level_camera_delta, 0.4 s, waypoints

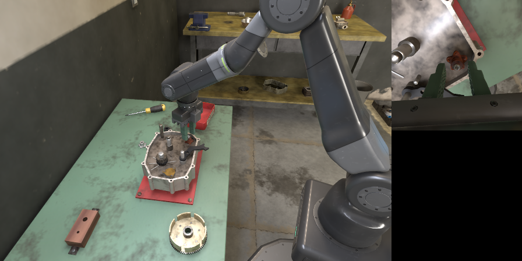R -34 551 650, 0 100 0, 62 0 78, 32. Camera 676, -1 64 77, 100 1 0

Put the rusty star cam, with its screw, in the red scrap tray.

R499512500500548500500
